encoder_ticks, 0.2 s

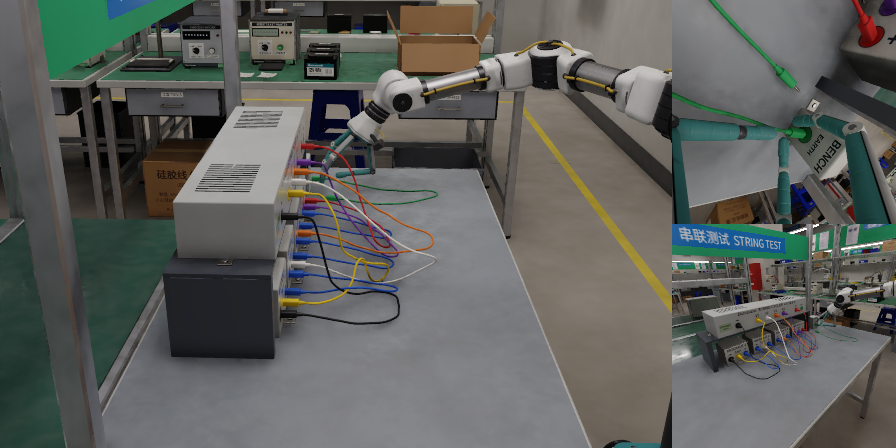R joints 109 66 -113 75 91 -42 10, 782 -598 814, 58 1 -82, 82 0 58, 25, tips 0 -16 168, 17 10 199, -17 9 200. Torso joints 222. Base. Camera 683 1183 1460, 4 -92 -40, -100 -4 0
3286,2802,764,2904,3085,1570,2166,25,0,-16,168,17,10,199,-17,9,200,222,0,0,2048

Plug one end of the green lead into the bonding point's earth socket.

3286,2801,764,2903,3086,1570,2166,7,0,-16,168,5,3,195,-5,3,196,222,0,0,2048
